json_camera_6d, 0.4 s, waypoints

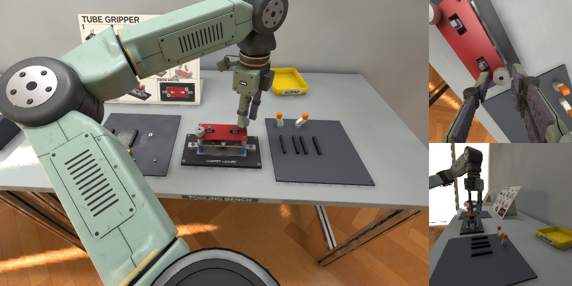R 82 -71 535, 0 68 74, 53 -62 57, 33. Base. Camera 1320, 0 -68 -73
{"arm": {"position": [0.082, -0.071, 0.535], "rotation": [-0.849, -0.389, 0.358, 0.528, -0.625, 0.575], "gripper": 0.033}, "base": [0.000, 0.000, 0.000]}

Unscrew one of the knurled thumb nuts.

{"arm": {"position": [0.082, -0.071, 0.536], "rotation": [-0.021, -0.731, 0.682, 1.000, -0.016, 0.013], "gripper": 0.033}, "base": [0.000, 0.000, 0.000]}
